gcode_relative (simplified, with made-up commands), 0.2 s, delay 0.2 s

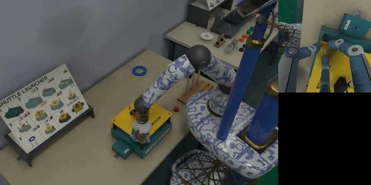R 207 422 899, -1 0 -100, 100 -6 -1, 22, tips 0 -17 145, 20 4 146, -15 11 146. Base. Camera -418 937 2022, 56 -44 -70, -62 -78 0

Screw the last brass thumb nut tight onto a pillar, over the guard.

G91 G1 X1.0 Y0.2 Z-0.1 A-0.2 B-0.3 C-4.7 S6.9
M100 (thumb) 0.0 -1.2 0.8
M100 (index) -1.4 3.7 0.7
